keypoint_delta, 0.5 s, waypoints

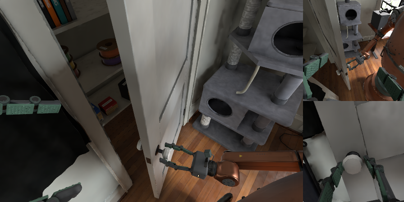R 20 709 316, -93 0 36, 36 2 93, 65. L -155 235 128, 68 56 48, 43 22 -88, 138. Camera 1456, -5 74 67, 100 7 0

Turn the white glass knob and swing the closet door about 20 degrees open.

R546500481488499467514500533 L500500500
